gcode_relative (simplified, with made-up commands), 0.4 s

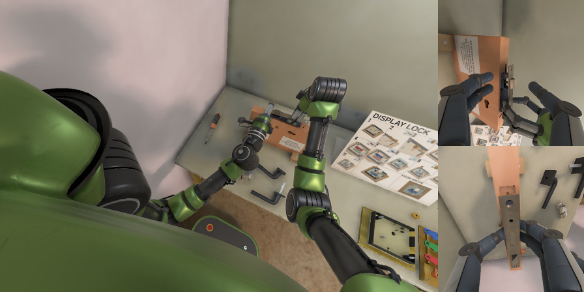R 640 -31 224, -4 16 -99, -100 0 4, 7, tips 0 -11 144, 12 13 146, -12 13 147. L 581 66 253, 88 0 -47, 47 -1 88, 59, tips 0 38 146, 12 -37 147, -12 -37 147. Base. Camera 91 32 825, 43 22 -88, 46 -89 0

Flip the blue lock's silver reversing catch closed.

T1 G91 G1 X-0.7 Y0.5 Z-3.5 A-5.0 B-1.1 C0.1 S0.0
T1 M100 (middle) 0.0 0.9 0.1
T2 G91 G1 X-0.9 Y0.4 Z-0.3 A0.0 B0.0 C0.0 S60.1
